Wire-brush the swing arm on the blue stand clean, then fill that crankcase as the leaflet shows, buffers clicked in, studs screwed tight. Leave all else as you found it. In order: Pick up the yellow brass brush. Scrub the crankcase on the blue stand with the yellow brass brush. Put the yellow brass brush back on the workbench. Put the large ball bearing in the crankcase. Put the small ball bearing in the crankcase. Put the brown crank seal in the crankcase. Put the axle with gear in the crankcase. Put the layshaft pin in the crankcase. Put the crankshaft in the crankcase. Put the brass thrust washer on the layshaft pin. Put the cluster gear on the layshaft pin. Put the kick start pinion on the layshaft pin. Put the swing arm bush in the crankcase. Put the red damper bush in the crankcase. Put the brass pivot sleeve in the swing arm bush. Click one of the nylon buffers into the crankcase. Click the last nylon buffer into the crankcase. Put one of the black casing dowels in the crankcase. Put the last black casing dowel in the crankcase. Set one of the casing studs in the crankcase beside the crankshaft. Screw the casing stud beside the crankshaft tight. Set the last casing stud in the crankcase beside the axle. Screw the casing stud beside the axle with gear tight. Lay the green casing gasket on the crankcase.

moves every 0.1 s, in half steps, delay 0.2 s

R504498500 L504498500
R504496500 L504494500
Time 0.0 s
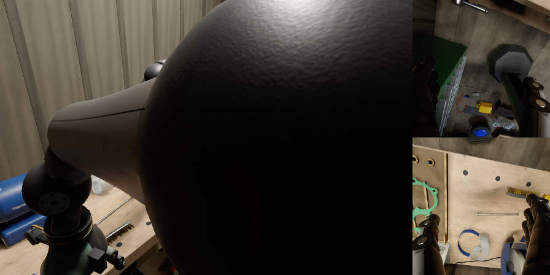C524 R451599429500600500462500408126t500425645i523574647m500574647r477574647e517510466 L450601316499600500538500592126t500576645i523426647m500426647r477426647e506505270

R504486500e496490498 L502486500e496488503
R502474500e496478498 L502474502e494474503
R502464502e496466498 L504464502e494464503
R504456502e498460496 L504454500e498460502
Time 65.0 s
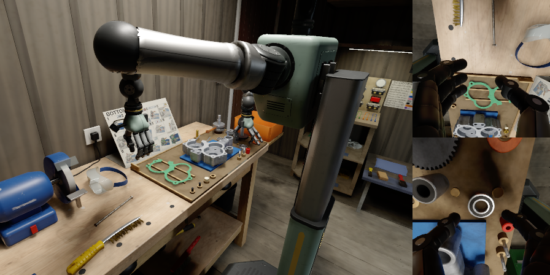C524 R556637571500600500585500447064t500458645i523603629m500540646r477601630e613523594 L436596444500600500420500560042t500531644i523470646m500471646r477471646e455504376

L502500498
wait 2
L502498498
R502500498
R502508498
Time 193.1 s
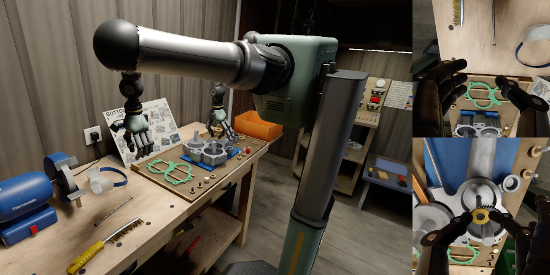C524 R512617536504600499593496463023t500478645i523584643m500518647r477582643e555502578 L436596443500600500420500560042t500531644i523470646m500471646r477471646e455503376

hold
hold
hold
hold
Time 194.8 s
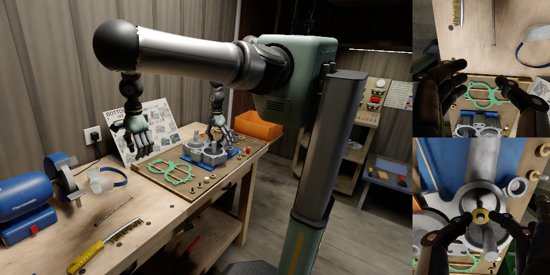C524 R512624537504600499593496462023t500478645i523584643m500518647r477582643e553507578 L436596443500600500420500560042t500531644i523470646m500471646r477471646e455503376

R504510500
R502510500500500500500
R502510500
R502508500
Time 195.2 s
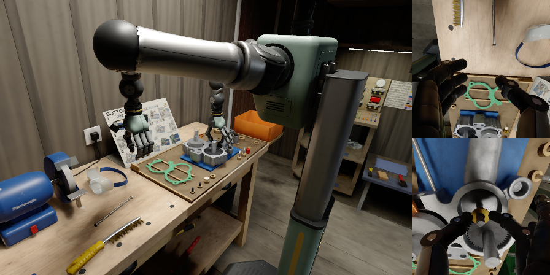C524 R512627537504600499593496462023t500478645i523584643m500518647r477582643e554511579 L436596443500600500420500560042t500531644i523470646m500471646r477471646e455503376

R504508500
R504506500
hold
hold
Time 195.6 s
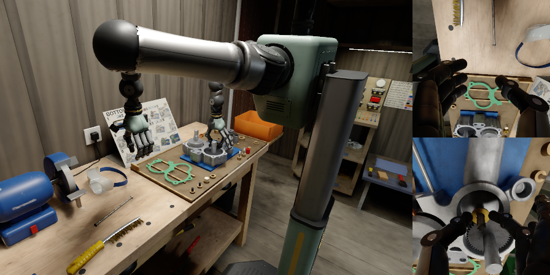C524 R512629537504600499593496462023t500478645i523584643m500518647r477582643e553513578 L436596443500600500420500560042t500531644i523470646m500471646r477471646e455503376

hold
hold
hold
R504498500
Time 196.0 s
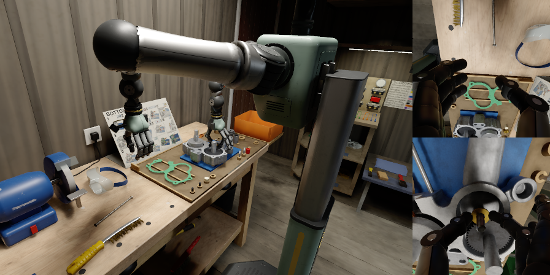C524 R512629537504600499593496462023t500478645i523584643m500518647r477582643e553513578 L436596443500600500420500560042t500531644i523470646m500471646r477471646e455503376

hold
hold
Rt500505499i500499500m500493498
Rt500502499m500497499
Rt500499500i500501500m500501500
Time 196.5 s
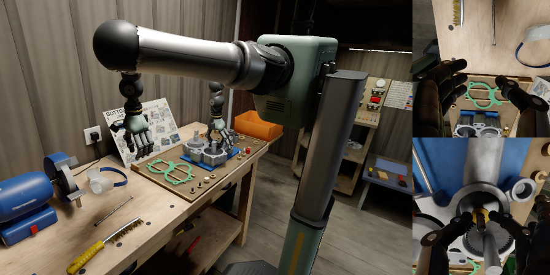C524 R513629537504600499593496462023t500478645i523583643m500519647r477582643e553513578 L436596443500600500420500560042t500531644i523470646m500471646r477471646e455503376

Ri500501500
Rt500499500m500501500
Rt500499500
Rt500497500m500503500
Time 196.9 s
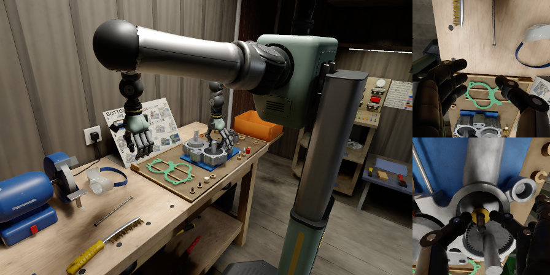C524 R513629537504600499593496462027t500476645i523584643m500520647r477582643e553513578 L436596443500600500420500560042t500531644i523470646m500471646r477471646e455503376

Rt500493500i500506496m500507500r500507496
Rt500495500i500511493r500513492
Rt500497499i500512492r500513491
Ri500512491r500512491
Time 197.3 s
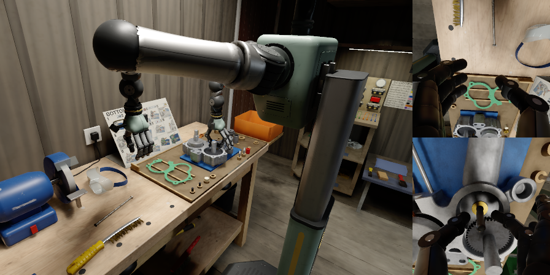C524 R513629537504600499593496462036t500472646i523588640m500525647r477588640e553513578 L436596443500600500420500560042t500531644i523470646m500471646r477471646e455503376

Ri500509493r500509493
R504498500r500507495
R504490500i500504497r500504497
R504480500
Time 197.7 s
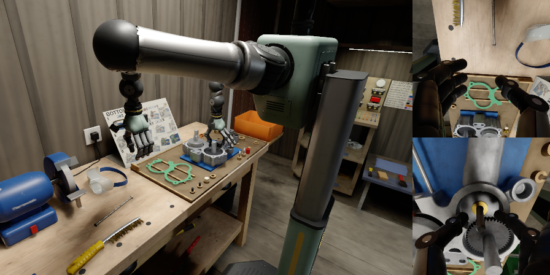C524 R513629537504600499593496462039t500471645i523600631m500527647r477600631e553513578 L436596443500600500420500560042t500531644i523470646m500471646r477471646e455503376

R502478500
R502480500
R502488500i500501499
hold
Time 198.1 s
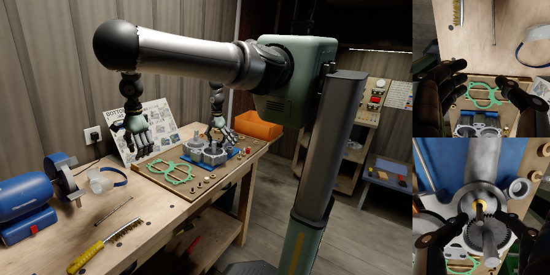C524 R513626537504600499593496462039t500471645i523602630m500527647r477602629e554511579 L436596443500600500420500560042t500531644i523470646m500471646r477471646e455503376

hold
R508498515500512500500t500499500m500501499
R514496532500526500500t500495500m500505499
R522494551500542500500t500492500m500508499
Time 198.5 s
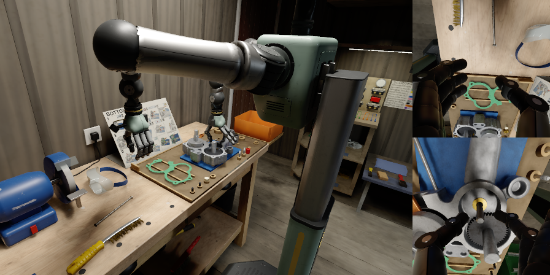C524 R513625537504600499592496462039t500471645i523601630m500527647r477602629e554510579 L436596443500600500420500560042t500531644i523470646m500471646r477471646e455503376

R528494568502554500500t500489500i500502498m500511500
R532494582502564500500t500488500m500512500
R534496589502572500500t500489500m500510500e573502533
R535498591502576500500e573504529
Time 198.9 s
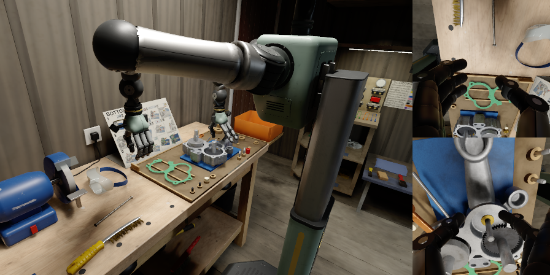C524 R517624550504600499574496432055t500463645i523601630m500536646r477602629e564510585 L436596443500600500420500560042t500531644i523470646m500471646r477471646e455503376

R535500591502576500500e572506525
R535504595502576500500e562510518
R535508593502574500500e559510515
R535510591504574500500
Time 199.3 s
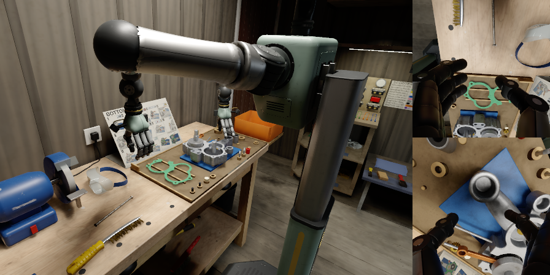C524 R524624570502600498525497403071t500455645i523601631m500544646r477602629e580511591 L436596443500600500420500560042t500531644i523470646m500471646r477471646e455504376

R535514591504576500500
R532514588502574500500
R534516589502574500500
R534520589504572500500
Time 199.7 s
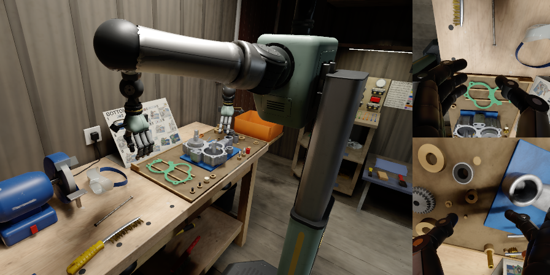C524 R531627591501600498468499405072t500454645i523601631m500544646r477602629e593514594 L436596444500600500420500560042t500531644i523470646m500471646r477471646e455503376

R532522586504572500500e510516501
R529522578502566500500
R526520568502556500500
R518514549502540500500
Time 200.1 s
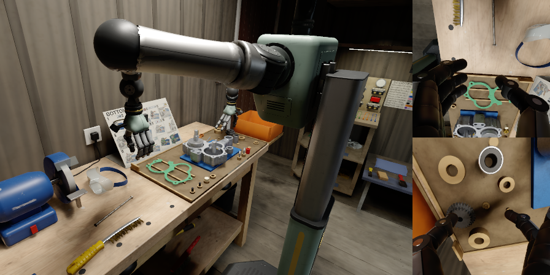C524 R538631610500600499423500437072t500454645i523601631m500544646r477602629e598518594 L436596444500600500420500560042t500531644i523470646m500471646r477471646e455503376

R514508532502528500500
R506502515502514500500
hold
hold
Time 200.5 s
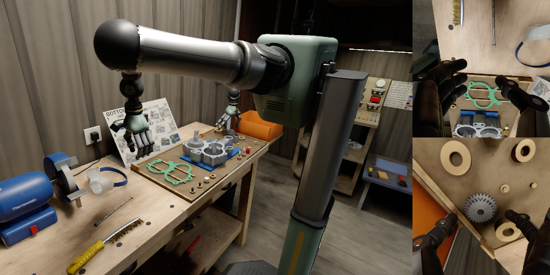C524 R542635620500600499408500461072t500454645i523601631m500544646r477602629e599521594 L436596444500600500420500560042t500531644i523470646m500471646r477471646e455503376

hold
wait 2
R500498496
hold
hold
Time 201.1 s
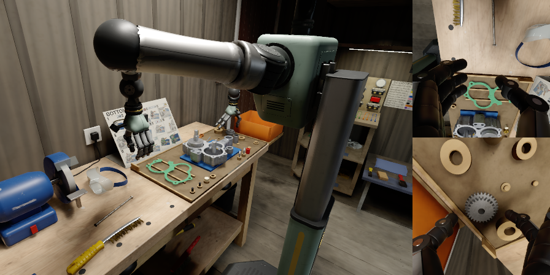C524 R542635620500600500408500461072t500454645i523601631m500544646r477602629e599522594 L436596444500600500420500560042t500531644i523470646m500471646r477471646e455503376

hold
R500512502
R499526506
R499532506
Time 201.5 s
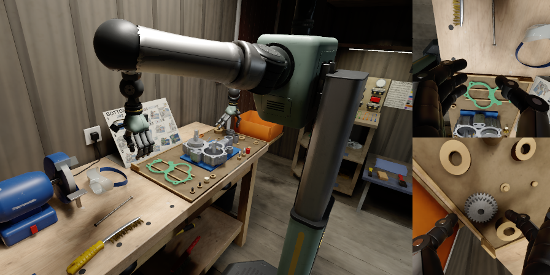C524 R541635620500600500408500461072t500454645i523601631m500544646r477602629e599522594 L436596444500600500420500560042t500531644i523470646m500471646r477471646e455503376

R500532502
R502528500
R502522498
R502512498
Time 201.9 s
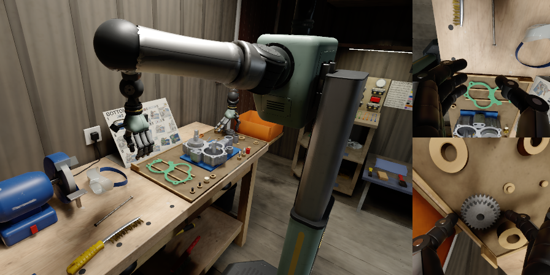C524 R541642621500600500408500461072t500454645i523601631m500544646r477602629e596525594 L436596444500600500420500560042t500531644i523470646m500471646r477471646e455503376

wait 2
Rt500502500i500502498m500498500
Rt500505500m500495500
hold
Rt500505500i500502498m500495500
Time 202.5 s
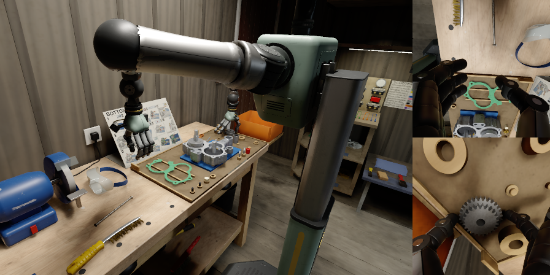C524 R541644621500600500408500461072t500454645i523601631m500544646r477602629e595527593 L436596444500600500420500560042t500531644i523470646m500471646r477471646e455503376

Rt500505500m500495500
Rt500505500m500495500
Rt500501500m500499500
Rt500508499i500501499m500488498r500499501
Rt500515497i500498502m500476495r500496504
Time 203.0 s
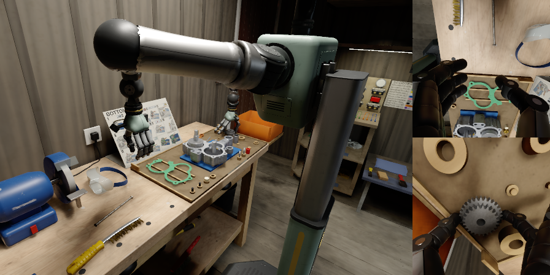C524 R541644621500600500408500461061t500460645i523600632m500538646r477602629e595527593 L436596444500600500420500560042t500531644i523470646m500471646r477471646e455503376

Rt500521496i500495504m500469492r500492506
R502496498i500493505r500492506
R502486498t500522496i500493505m500469492r500494505
R500474498i500493505r500493504
R498460496i500493504r500493504
R497448488t500521496i500493504r500493504
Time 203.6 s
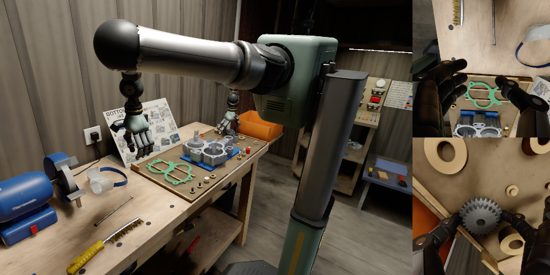C524 R541644621500600500408500461058t500461645i523593637m500536646r477594636e595527593 L436596444500600500420500560042t500531644i523470646m500471646r477471646e455503376

R491440471r500493504e512468503
R486442452500492500500i500494503r500493504e510468501
R484458448500466500500i500494503r500493504e500474500
R484474448500442500500r500494503e490480501
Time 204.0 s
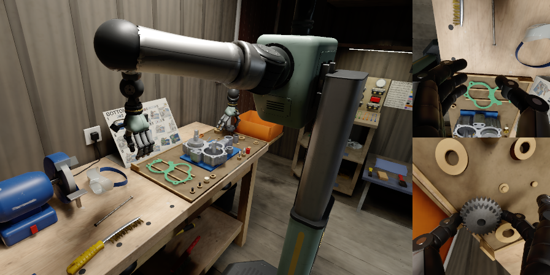C524 R540634618500600500408500461058t500462645i523585642m500537646r477586641e599522594 L436596444500600500420500560042t500531644i523470646m500471646r477471646e455504376

R480480431498432500500i500496502m500468491e484482500
R472472412498430500500e480482500
R469468404500432500500e474480499
R468468399500432500500e462480495
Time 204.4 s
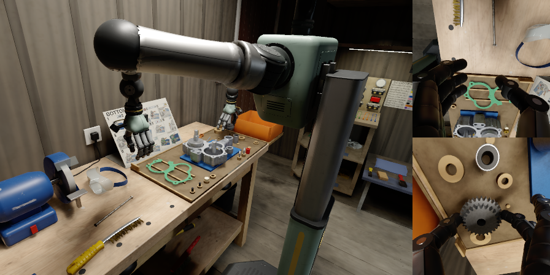C524 R536628606500600500429500430058t500461645i523580644m500537646r477579645e599517594 L436596444500600500420500560042t500531644i523470646m500471646r477471646e455504376

R470468402500432500500e458478495
R469468404500432500500e451480492
R468468401498430500500e443480489
R470470402498430500500e435482484
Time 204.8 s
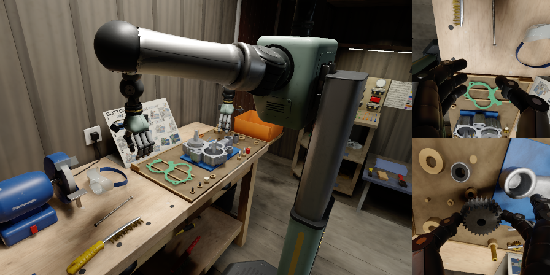C524 R529622585500600501473500404058t500461645i523578645m500537646r477578645e592512594 L436596444500600500420500560042t500531644i523470646m500471646r477471646e455504376

R469470404498430500500e436478482
R469470404500432500500e430478477
R470468402500432500500e425480471
R471468406498432500500e429478469
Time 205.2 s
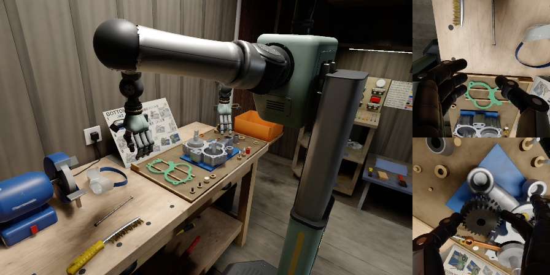C524 R521616564500600500526500403058t500461645i523578645m500536646r477578645e580508591 L436596444500600500420500560042t500531644i523470646m500471646r477471646e455503376

R477476423498438500500e437482468
R482482445500450500500e453486474
R489494460500468500500e466496482
R494506469498484500500e472506484
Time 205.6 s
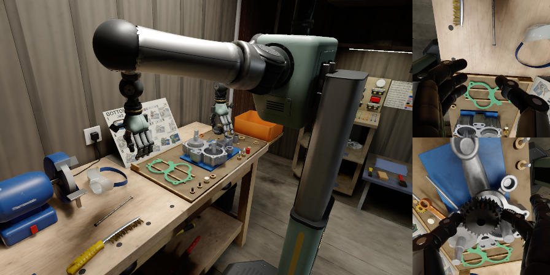C524 R515611544500600500569500428058t500461645i523578645m500536646r477578645e565503585 L436596443500600500420500560042t500531644i523470646m500471646r477471646e455503376

R498518482e481514492
R501522494e487516494
R502514498
R504502500
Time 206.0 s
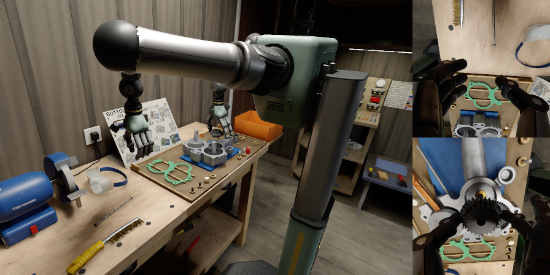C524 R512613537501600500580499440058t500461645i523578645m500536646r477578645e558505581 L436596443500600500420500560042t500531644i523470646m500471646r477471646e455503376

hold
R504496500
hold
hold
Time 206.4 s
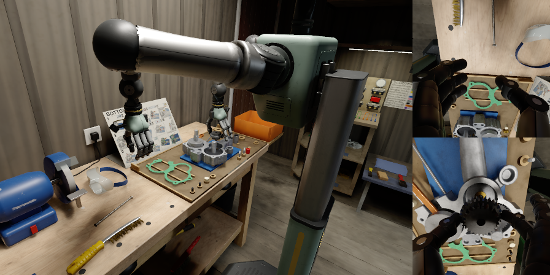C524 R512615537501600500580499440058t500461645i523578645m500536646r477578645e558505581 L436596443500600500420500560042t500531644i523470646m500471646r477471646e455503376

hold
R504496502
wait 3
R504498500
R504502500
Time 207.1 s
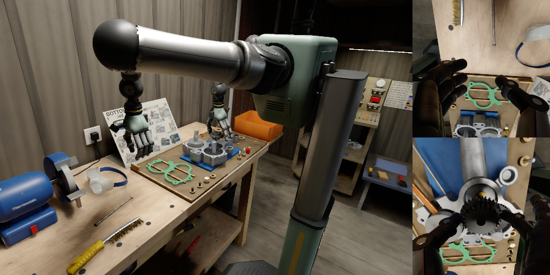C524 R512615537501600500580499440058t500461645i523578645m500536646r477578645e558505581 L436596443500600500420500560042t500531644i523470646m500471646r477471646e455503376

R504506500
R502506500
R502506500
R504506500
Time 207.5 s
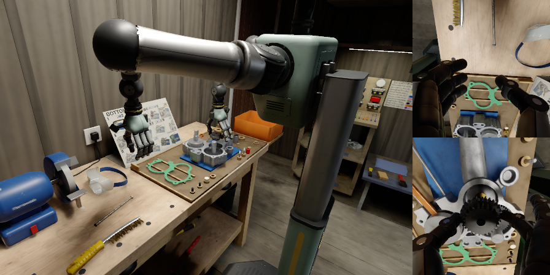C524 R512616537501600500580499440058t500461645i523578645m500536646r477578645e558506581 L436596443500600500420500560042t500531644i523470646m500471646r477471646e455503376

R504506500
R502506500
R502506500
R504506500
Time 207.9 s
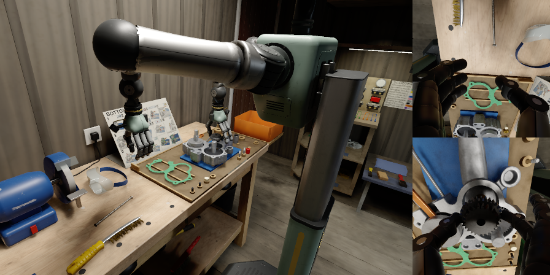C524 R512618537501600500580499440058t500461645i523578645m500536646r477578645e558508581 L436596443500600500420500560042t500531644i523470646m500471646r477471646e455503376

R504508500
R504508498
R504506498
R502506500
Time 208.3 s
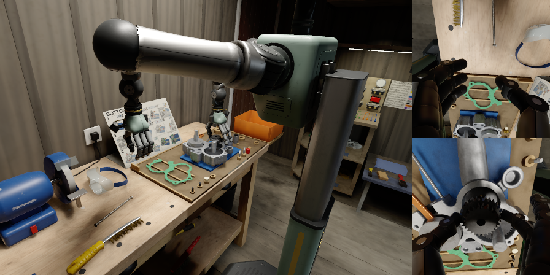C524 R512621537501600500580499440058t500461645i523578645m500536646r477578645e558509581 L436596443500600500420500560042t500531644i523470646m500471646r477471646e455503376

R502506500
R504508500
R504506500
R504506500
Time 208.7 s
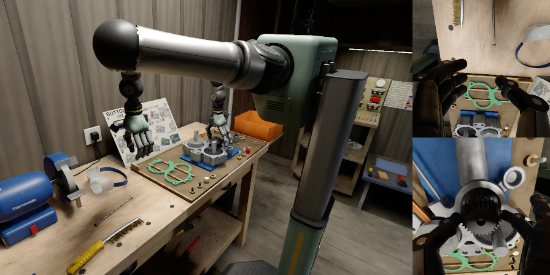C524 R512623537501600500580499440058t500461645i523578645m500536646r477578645e557511581 L436596443500600500420500560042t500531644i523470646m500471646r477471646e455503376

R502506500
R502508498
R502508498
R504506500
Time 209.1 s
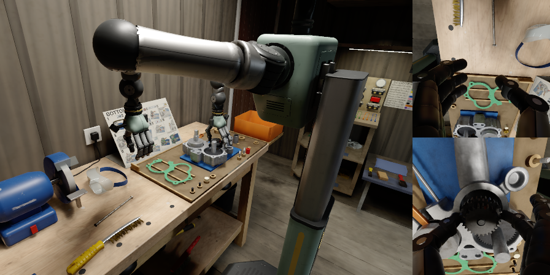C524 R512626537501600500580499440058t500461645i523578645m500536646r477578645e557513581 L436596443500600500420500560042t500531644i523470646m500471646r477471646e455503376

R504502500
R504500500
R502498500
hold
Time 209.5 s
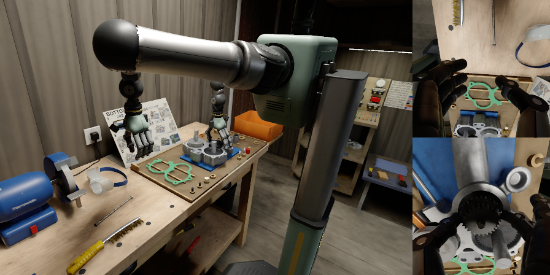C524 R513627537501600500580499440058t500461645i523578645m500536646r477578645e556514581 L436596443500600500420500560042t500531644i523470646m500471646r477471646e455503376

hold
R504498500t500511498m500484497
Rt500499500m500499500
Rm500501500
hold
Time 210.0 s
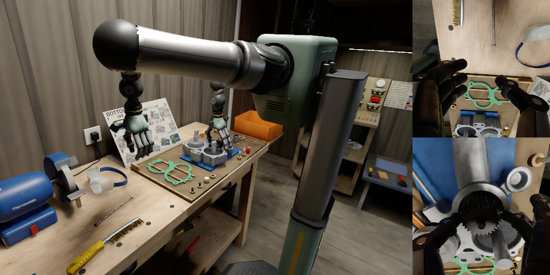C524 R512628537501600500580499440058t500461645i523578645m500536647r477578645e556514581 L436596443500600500420500560042t500531644i523470646m500471646r477471646e455503376

Rt500497500i500507496m500504500r500507497
Rt500494500i500514492m500507500r500514492
R502492500t500494500i500517490m500507500r500519488
R502482500t500495500i500513491r500516489
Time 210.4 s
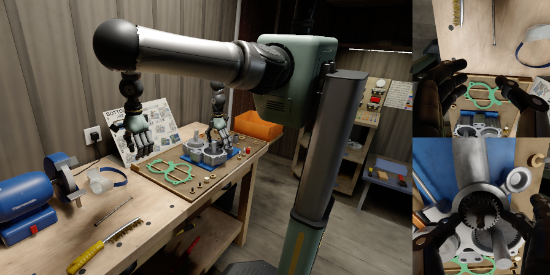C524 R512627537501600500580499440060t500460645i523579645m500537647r477579645e556514581 L436596443500600500420500560042t500531644i523470646m500471646r477471646e455503376

R502474500i500511491r500512491
R504472500i500508494
R504480498r500504497
R504492500i500503498
